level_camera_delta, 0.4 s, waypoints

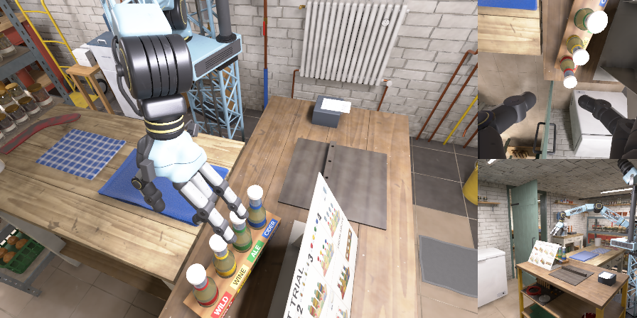R -157 440 270, -10 96 -25, 94 0 -35, 65, tips 0 -45 170, 30 124 157, 0 43 173, -30 123 158. Base. Camera 776, -6 74 67, 100 8 0

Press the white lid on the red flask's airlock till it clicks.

done
